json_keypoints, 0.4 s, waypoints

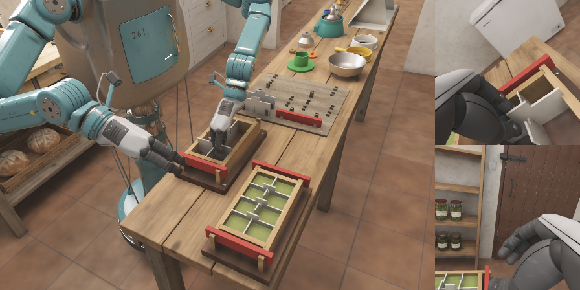R 558 -341 1059, 37 51 -78, 92 -29 24, 30, tips 15 24 124, 24 70 125, 6 69 125. L 464 -92 879, -3 -5 -100, -27 96 -4, 0, tips 15 -39 125, 24 -52 126, 6 -55 125. Base. Camera 939 -640 1479, -51 58 -63, 78 62 -6
{"right": {"points": [514.2, -402.7, 1152.0, 535.0, -333.7, 1052.8, 581.6, -348.4, 1065.1], "thumb": [14.9, 24.1, 124.1], "index": [23.5, 69.6, 125.1], "middle": [6.1, 69.4, 125.2]}, "left": {"points": [467.4, -86.7, 999.0, 461.2, -82.5, 878.8, 466.7, -101.7, 879.5], "thumb": [14.6, -39.3, 124.6], "index": [24.4, -52.3, 126.2], "middle": [6.3, -54.6, 125.1]}, "base": [0.0, 0.0, 0.000]}

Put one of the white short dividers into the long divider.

{"right": {"points": [514.2, -402.8, 1152.0, 535.1, -333.8, 1052.9, 581.4, -348.4, 1065.1], "thumb": [15.0, 24.7, 124.1], "middle": [6.0, 69.5, 125.1]}, "left": {"points": [467.3, -86.8, 984.3, 461.1, -82.6, 864.1, 466.6, -101.8, 864.8], "thumb": [16.0, -46.8, 122.5], "index": [23.1, -47.6, 124.1], "middle": [6.1, -52.4, 124.1]}, "base": [-0.1, 0.0, 0.000]}
